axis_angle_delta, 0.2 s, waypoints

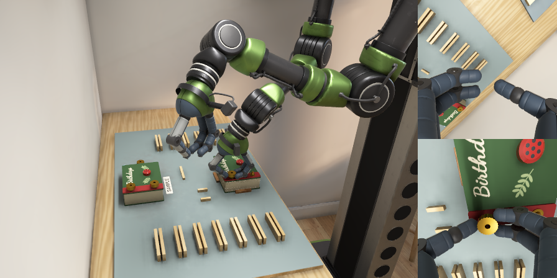R 453 30 879, -2 -1 -100, -100 1 2, 18, tips 0 -20 129, 12 16 131, -12 14 131. L 618 266 1112, 12 18 -98, 75 63 21, 16, tips 0 17 129, 12 -16 131, -12 -16 131. Base. Camera 726 867 1484, -21 -85 -48, -97 23 1

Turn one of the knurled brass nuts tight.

right position: 0.1 0.0 0.1; rotation: 0.12 -0.08 0.99 6.6; gripper: 1.8; thumb: 0.0 -0.1 0.1; index: 0.0 -0.1 0.0; middle: 0.0 -0.1 0.0
left position: 0.0 0.0 0.0; gripper: 1.5; thumb: 0.0 -0.1 0.0; index: 0.0 0.0 0.0; middle: 0.0 0.0 0.0
base: 0.0 0.0 0.0
